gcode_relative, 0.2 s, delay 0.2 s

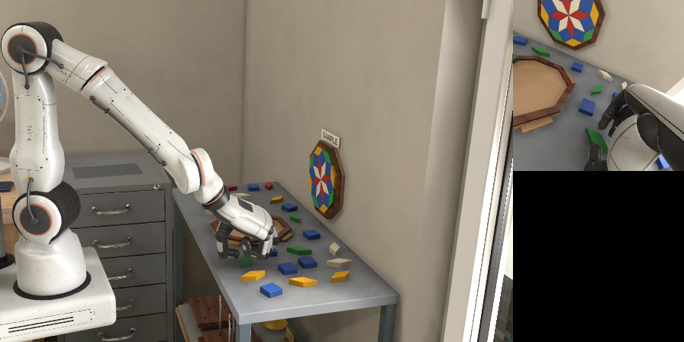R 495 -116 12, 5 21 -98, 97 -24 0, 16, tips 24 40 154, 24 93 157, 9 62 105, -14 57 93, -30 56 84. Base. Camera -21 -1311 618, 39 87 -28, 92 -40 3

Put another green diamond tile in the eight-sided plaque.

G91 G1 X0.3 Y0.7 Z-0.9 A0.0 B0.0 C0.0 S0.0
M100 (thumb) 0.0 6.7 -0.2
M100 (index) 0.5 -4.8 0.0
